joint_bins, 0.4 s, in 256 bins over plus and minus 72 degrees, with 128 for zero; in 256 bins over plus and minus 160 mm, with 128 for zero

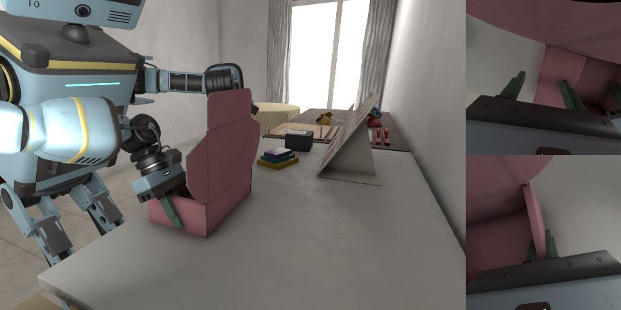R joints 114 32 -103 112 52 -75 88, 535 -115 25, 46 0 -89, 0 -100 0, 9. L joints 114 30 -85 98 81 -92 68, 535 118 102, 11 1 -99, 0 -100 -1, 70. Torso joints 383. Base. Camera 865 -516 331, -43 86 -30, 90 44 0

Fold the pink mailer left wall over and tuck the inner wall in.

128 128 128 128 128 128 128 0 124 130 120 148 91 137 149 128 128 128 128 128
